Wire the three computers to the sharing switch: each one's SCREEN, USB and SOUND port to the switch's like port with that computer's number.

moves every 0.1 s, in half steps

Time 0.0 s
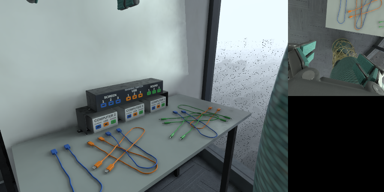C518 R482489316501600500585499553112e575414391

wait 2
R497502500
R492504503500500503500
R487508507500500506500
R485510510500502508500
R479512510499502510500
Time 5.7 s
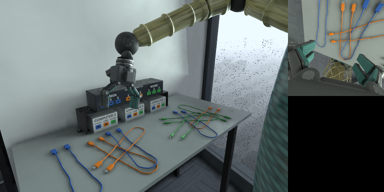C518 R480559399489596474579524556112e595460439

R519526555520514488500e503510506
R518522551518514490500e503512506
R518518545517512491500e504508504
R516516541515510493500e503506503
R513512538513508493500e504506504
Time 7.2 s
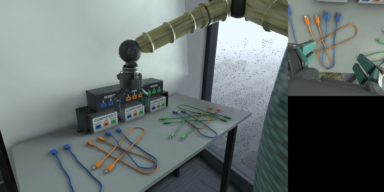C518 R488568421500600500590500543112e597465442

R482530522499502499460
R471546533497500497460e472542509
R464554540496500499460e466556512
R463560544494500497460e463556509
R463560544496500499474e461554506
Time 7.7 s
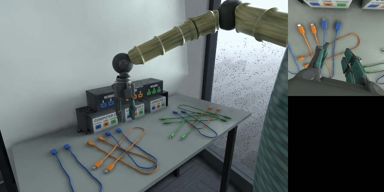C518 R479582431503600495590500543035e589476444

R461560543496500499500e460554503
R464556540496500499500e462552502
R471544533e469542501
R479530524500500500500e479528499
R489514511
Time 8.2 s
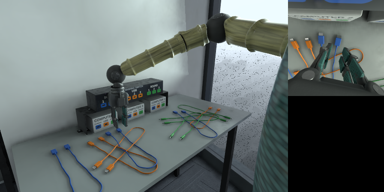C518 R471594440504600492590500543032e580489445

R497504503
hold
hold
hold
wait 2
R501514499500496500500
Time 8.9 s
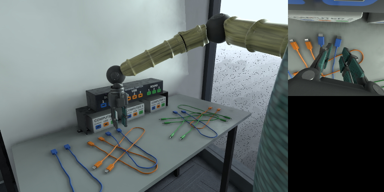C518 R471594441504600493590500543032e579489445

R503528497499490499500
R503534497499488499500
R501532499499492501500e499524504
R501528499e499522504
R501524499500498500500e496516501
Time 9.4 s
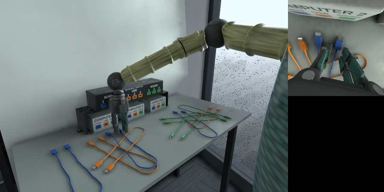C518 R472603440504600492587500550032e578494445

R500512500
hold
hold
hold
hold
R500506500500500500468
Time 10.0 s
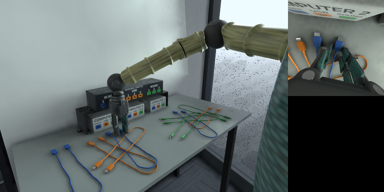C518 R472603440505600492587500550032e578495445

hold
hold
hold
hold
hold
R499496499
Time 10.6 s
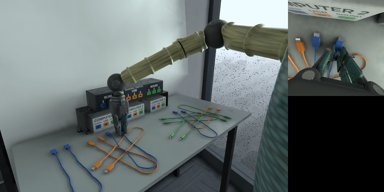C518 R472603440505600493587499550018e578495445

R499478499
R509456506503498503500
R523440517507496504500e538460506
R537444528510492507500e554462510
R547460540513490510500e564464512
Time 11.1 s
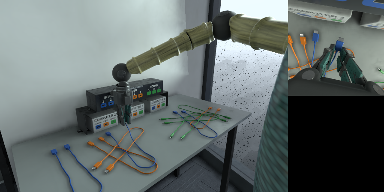C518 R478591445500600499584500554018e586486446

R547478540514490508500e562472510
R539488532511490505500
R534502531510492507500
R539518535511492508500
R542534535511490508500e547510512
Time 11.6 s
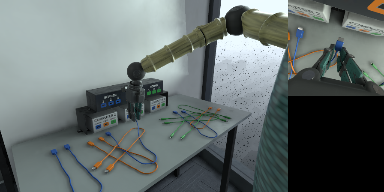C518 R489592455492599509579500561018e600482449

R532546531510492507500e536522512
R515546528507494504500
R496530527
R490514521501500501500
R494506509501500501500
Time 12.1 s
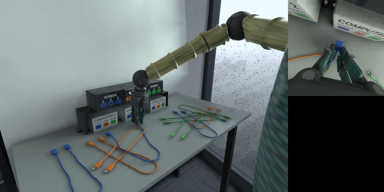C518 R491601461489599513577500564018e604487451

hold
R501498499
hold
hold
hold
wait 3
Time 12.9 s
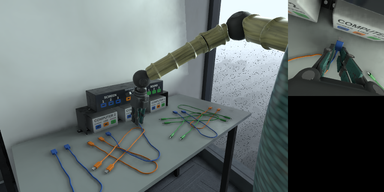C518 R491601461489598513577500564018e604487451

R493502504
R486504509500498500500
R483504512
R485502513501498501500
R487498513e496510501
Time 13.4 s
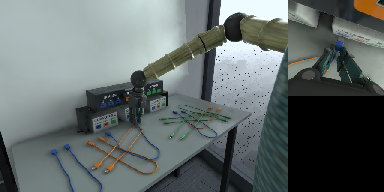C518 R488601464488598514576500565018e601488450

R490498513
R492500511
R492498509
hold
R494500506
hold
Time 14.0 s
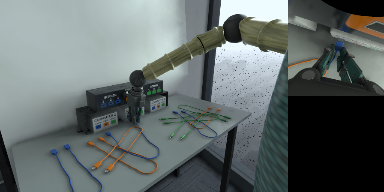C518 R487601466489598513576500565018e600489450

hold
R494492506
R494486506
R493480507
R490478510
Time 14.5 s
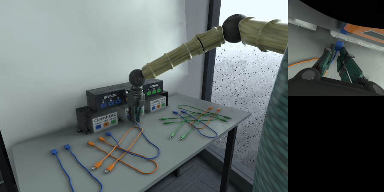C518 R487600466490599511576500565018e600489450

R485480516
R481486523
R482492522
R488496516
R492496511e506504503
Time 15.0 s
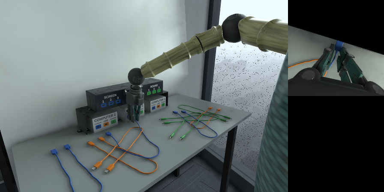C518 R486599467490599511576500565018e598489450

R494496506e510496501
R496496504e506494500
R497494503
hold
hold
R497494503503500503514
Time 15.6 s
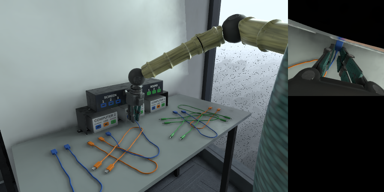C518 R486599467489599512576500565018e599489450

R500492500
R506478494
R513466490
R524458493500502500500
R534464499499504499500e538478501
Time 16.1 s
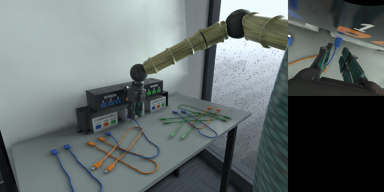C518 R489593466488598514576500565032e603484450

R538476509499506499500e541490504
R544492518497508497500e537500505
R556498526496510496500e545498505
R571498536496512496500e559498505
R590496542494516497500e575496503
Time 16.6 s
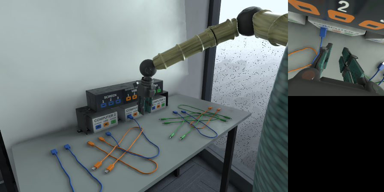C518 R503590472492599512581500558032e617482451

R601498548494518497500e582500501
R605500549493520496500e583504500
R605502549493520496500e581504497
R603502549494518494500e578504494
R601508548494518494500e572512495
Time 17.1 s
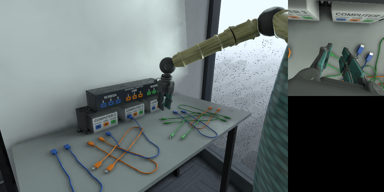C518 R532590485496600507591501543032e640483450

R590520542494516497500e564518495
R574530536496514499500e548520496
R551532525497510497500e525518500
R531526514497506497500e513514501
R514514505
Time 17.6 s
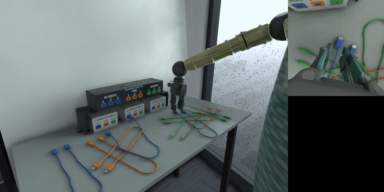C518 R550597493498600502595501532032e651488450

hold
hold
hold
hold
hold
hold
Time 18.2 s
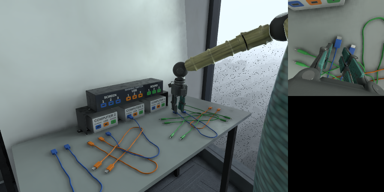C518 R550597493499600502595500532032e651488450

R499498499
hold
R499498499
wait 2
R499516499501496499500
R500532500501492499500
R500534500500494500500
